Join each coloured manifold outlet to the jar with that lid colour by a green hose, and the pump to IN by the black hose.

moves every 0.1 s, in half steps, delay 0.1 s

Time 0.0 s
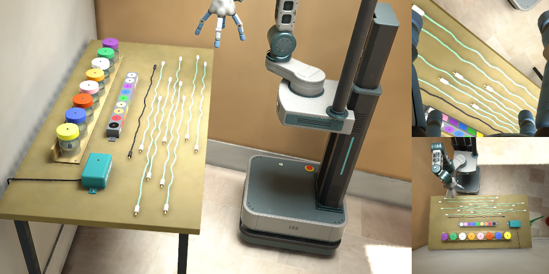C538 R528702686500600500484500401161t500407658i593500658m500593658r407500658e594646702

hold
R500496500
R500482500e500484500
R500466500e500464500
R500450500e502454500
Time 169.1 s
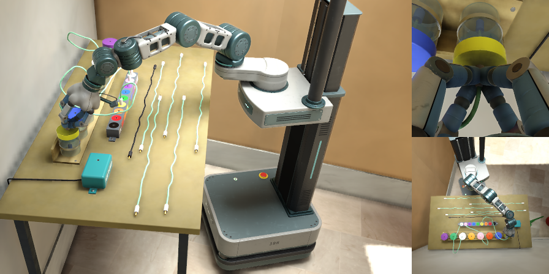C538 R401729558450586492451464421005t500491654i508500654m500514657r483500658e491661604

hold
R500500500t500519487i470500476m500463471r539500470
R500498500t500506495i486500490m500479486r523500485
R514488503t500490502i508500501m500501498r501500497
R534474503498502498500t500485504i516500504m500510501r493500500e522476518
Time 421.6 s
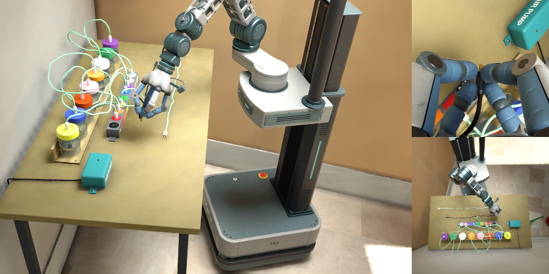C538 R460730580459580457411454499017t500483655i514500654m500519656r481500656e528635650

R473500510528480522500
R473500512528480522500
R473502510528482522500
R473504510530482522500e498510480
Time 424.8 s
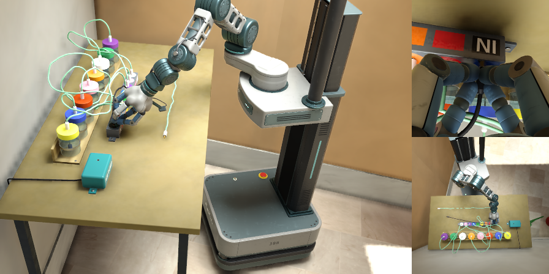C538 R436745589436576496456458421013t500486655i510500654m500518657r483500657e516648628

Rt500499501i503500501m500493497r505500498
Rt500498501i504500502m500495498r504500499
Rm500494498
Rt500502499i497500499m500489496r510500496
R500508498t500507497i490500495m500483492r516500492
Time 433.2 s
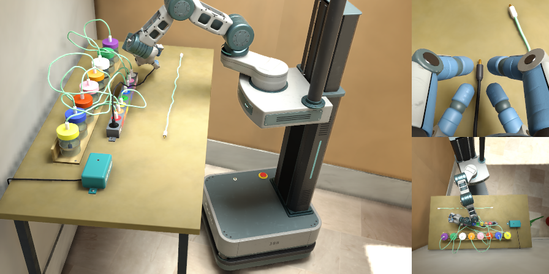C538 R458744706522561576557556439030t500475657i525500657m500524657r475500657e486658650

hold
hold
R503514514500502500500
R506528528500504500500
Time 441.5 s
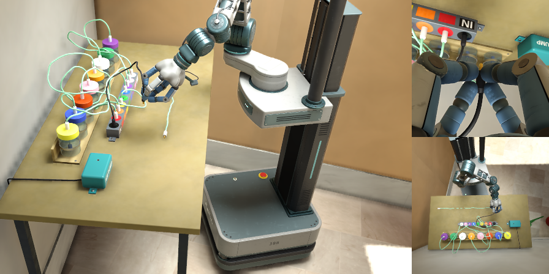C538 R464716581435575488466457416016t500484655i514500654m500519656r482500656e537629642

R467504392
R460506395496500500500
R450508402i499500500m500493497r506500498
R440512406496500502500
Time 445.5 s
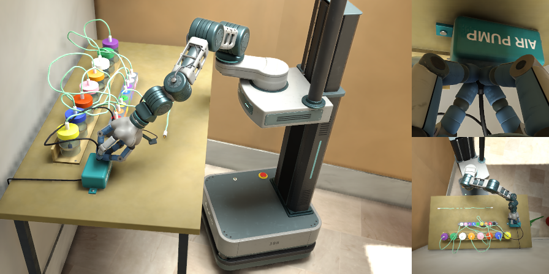C538 R432743536434573484466451420014t500485654i511500653m500519656r483500655e511661596

Rt500502500i493500497m500488495r511500495
Rt500506498i488500494m500483492r515500492
R500506500
R500502500t500503498i493500496m500487493r512500493
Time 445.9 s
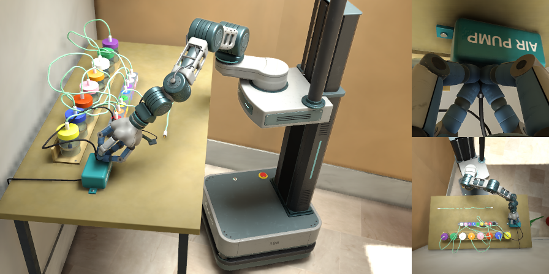C538 R432744536434573484466452420008t500488653i510500653m500515655r486500655e510662596

R498498500t500497501i502500500m500495497r504500497
R494494498502500494500t500490503i511500504m500505500r494500501
R490486497505500484500t500487504i515500505m500509502r490500503
R488482497506500473500t500487504m500511502r489500503
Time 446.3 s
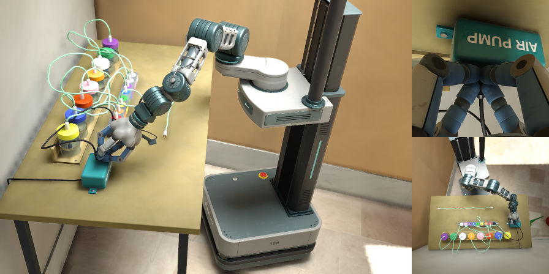C538 R432743536435575484465452419011t500486654i512500653m500515655r485500654e510661595

R486484497508500469500t500490503m500509503r490500503
R490486499508500475500t500497501r495500501
R496492498t500501500m500500501r499500500
Rm500498500r502500500
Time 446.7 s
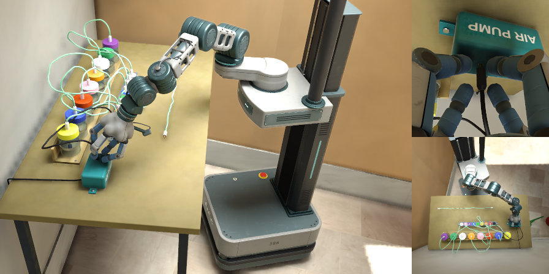C538 R429740535450586488457464417035t500473658i524500657m500526658r474500658e504660594

Rm500498499
Rt500501500
Rt500505500i496500501m500494500r505500500
R500502500t500512500i489500500m500488500r512500500
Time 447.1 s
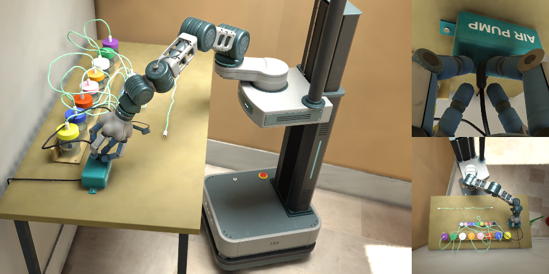C538 R429740535451587489457465417030t500475658i524500657m500524657r476500658e504660594

R500504498500500498500t500507499i494500499m500494499r506500499
R500506498t500510494i484500491m500485491r516500491
R500510500t500516488i473500481m500471480r529500480
R500512502500500500500t500522484i465500472m500461469r539500469
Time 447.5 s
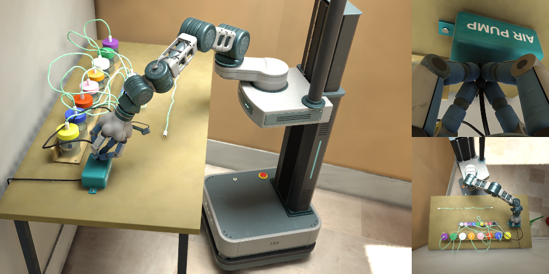C538 R429740535452587489456465417011t500488654i511500653m500517656r483500656e504661593

R500514504i471500477m500461471r538500471
R502518504t500517489m500462471
R502522504
R502526504
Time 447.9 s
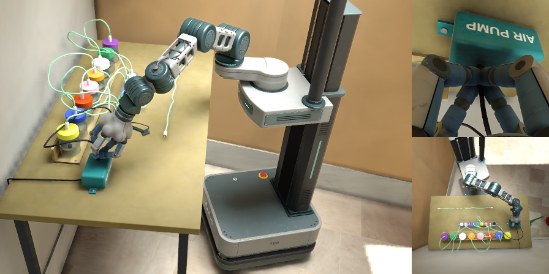C538 R429741535451586488457464418006t500491652i508500651m500516655r485500655e504661594

R502530504
R502534504
R502532502
hold
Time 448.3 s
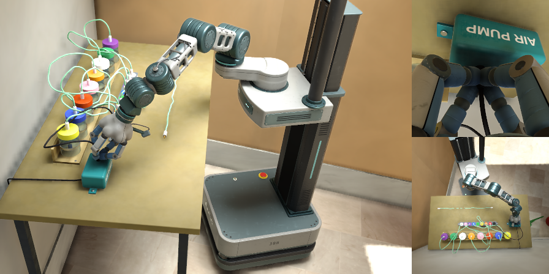C538 R429742535450586487457463418006t500491652i508500651m500516655r485500655e504662594

hold
R502516504
R502502504e500506504
R500496502e500502502
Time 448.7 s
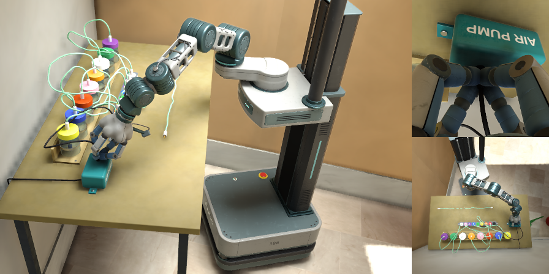C538 R429742535451586488457463418006t500491652i508500651m500516655r485500655e504661594

R502492502
R502496502
R502500500
hold
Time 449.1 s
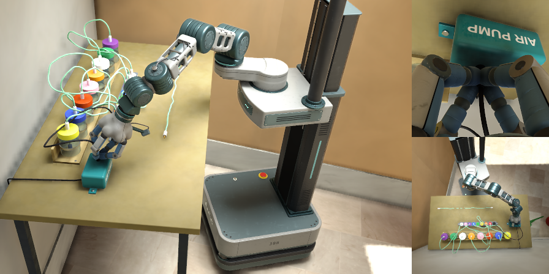C538 R429742535452587489456465417006t500491652i509500652m500515655r485500655e504662594

R500500502
Rt500515490i474500480m500465474r535500474
R502500502t500510494i481500487m500472482r528500482
Rt500512493i478500485m500469479r531500479
R500500500t500510494i481500487m500472482r528500482
R498500498t500501500i494500496m500486492r514500492
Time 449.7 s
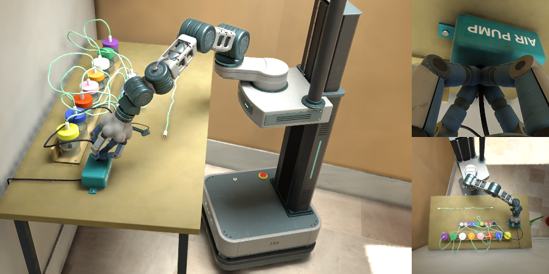C538 R429742535451587489456465417007t500490652i509500652m500516655r485500656e504662594

R504492500t500489504i510500504m500502500r497500500
R518478505t500486505i515500505m500509502r491500502
R541460513494506496500t500488504m500510502r490500502
R568444521483514493500
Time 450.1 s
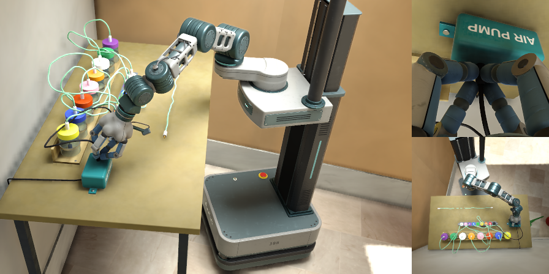C538 R430740535452587489456465417018t500481656i516500655m500518656r482500656e504660594

R585442531473524488500i504500501m500502500r497500500
R595448539464532481500
R594460545458538475500m500499500
R584470550456540471500
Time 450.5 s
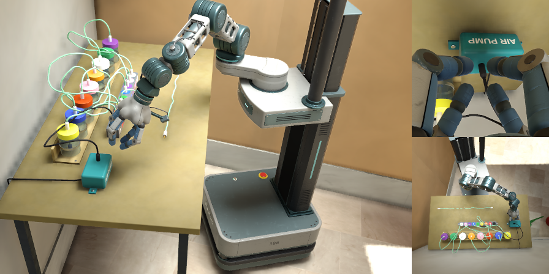C538 R447729540456587480442455432031t500475658i524500657m500525657r475500657e513647608

R575480554457540469500
R565488561459540467500e534470598
R557496566459540465500
R548498570461540463500
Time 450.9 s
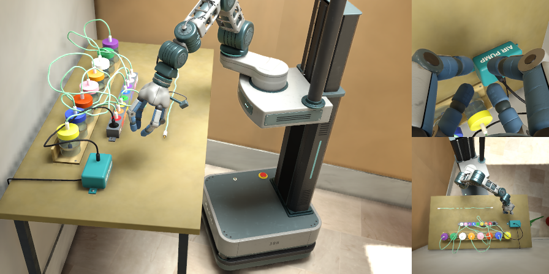C538 R463724551465587465418453467030t500475658i525500657m500525657r475500657e522638629

R542502573461538463500
R534506576463538461500
R530510580465536459500
R524512580466536457500
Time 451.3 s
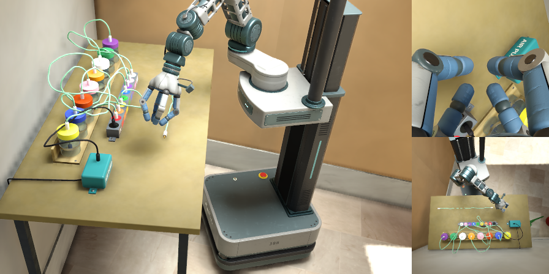C538 R473724565474582450404472503030t500475658i525500657m500525657r475500657e528634646

R521514583466536455500
R519516587466534453500
R513520591468532452500
R508524596470532450500
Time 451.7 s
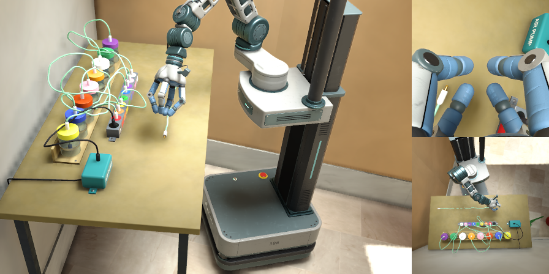C538 R478727582484575436405506531030t500475658i525500657m500525657r475500657e529633660

R504534596472530450500e463538563
R500552596474528452500
R498564572479522460500
R496564530486514471500
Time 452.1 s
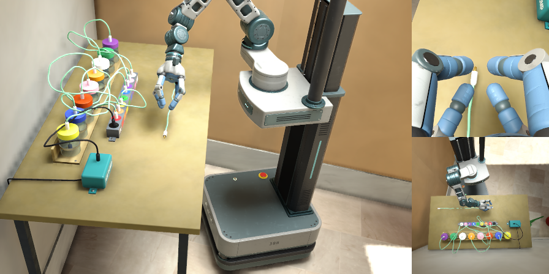C538 R480734601492565424422544545030t500475658i525500657m500525657r475500657e522640672

R498548500493506485500
R500524494
hold
hold
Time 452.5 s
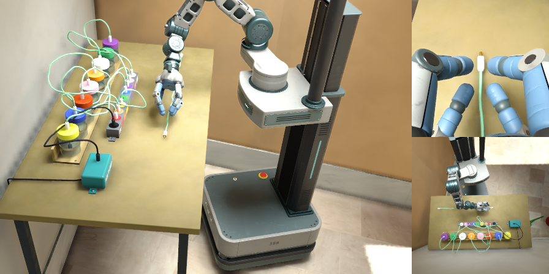C538 R480743604496560420432557546030t500475658i525500657m500525657r475500657e513648675

R500500500
R500502496
R498512478
R497524458
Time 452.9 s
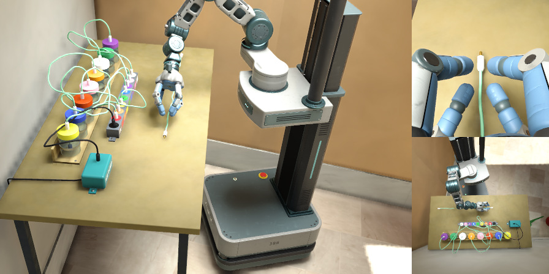C538 R479744604496560420432557546030t500475658i525500657m500525657r475500657e513648675

R498536444
R497542442
R499540456e481532465
R498536476
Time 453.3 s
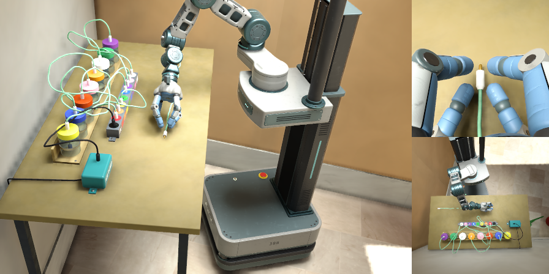C538 R479751593496560420432557546030t500475658i525500657m500525657r475500657e507653667

R499524492
R500516498
Rr500500501
hold
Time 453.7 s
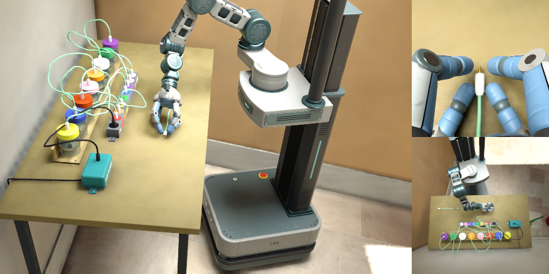C538 R478755591496560420432557546028t500475658i525500657m500522656r477500656e505657664

Rm500504501r497500502
Rm500504502r496500502
Rm500505502
R500508500t500511500i489500501m500493502r508500502
R500510500t500503499i497500499m500499500r502500500
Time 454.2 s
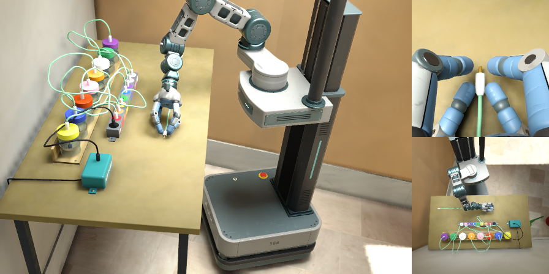C538 R478756591496560420432557546028t500475658i525500657m500522656r478500656e505657664

R500510500t500504497i493500496m500495497r505500497
Rt500501497i496500496m500495496r505500496
R502506502
R502500502
